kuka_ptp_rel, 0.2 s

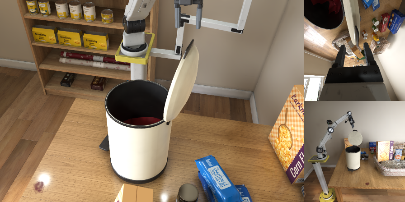R joints -29 33 28 -2 103 39, 582 251 663, 27 11 -96, 16 97 15, 45. Camera 1288 252 1014, -73 -9 -68, -16 99 4

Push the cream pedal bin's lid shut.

PTP_REL {A1 -0.79, A2 1.45, A3 -2.83, A4 -0.61, A5 0.71, A6 1.08}
